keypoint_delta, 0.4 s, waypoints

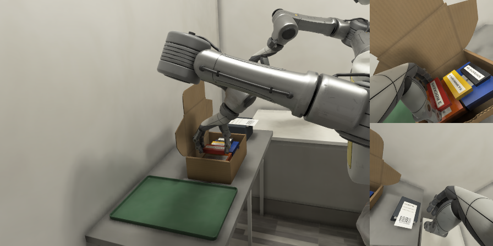R 284 309 1290, 1 100 0, -73 1 69, 24, tips 15 31 134, 25 71 135, 6 71 136, -11 71 131. L 62 468 1002, 0 100 0, 92 0 -39, 74, tips 11 -5 134, 25 -95 135, 7 -96 136, -11 -90 132. Base. Camera 565, -3 34 94, 100 9 0

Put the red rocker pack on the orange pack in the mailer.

R498499497505500498498500504t500499500i500500500m500500500r500500500 L500518499486499506513499494t498485500i499510500m499505499r500500500 B500500500
